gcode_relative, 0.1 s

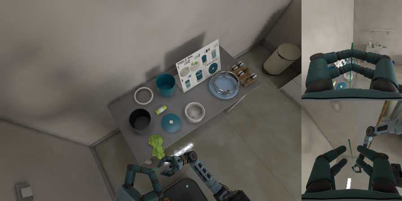R 384 -14 334, 15 83 53, -99 13 7, 24, tips 19 -20 131, 19 20 131, -19 20 131, -19 -20 131. L 390 -3 824, 34 -94 0, -94 -34 0, 0, tips 19 5 108, 19 -5 108, -19 -5 108, -19 5 108. Base. Camera 367 -28 1313, 38 -14 -91, -52 -85 -9

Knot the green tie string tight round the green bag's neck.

T1 G91 G1 X0.4 Y0.5 Z-0.1 A0.0 B0.0 C0.0 S24.4
T2 G91 G1 X0.0 Y0.4 Z0.0 A0.0 B0.0 C0.0 S0.2
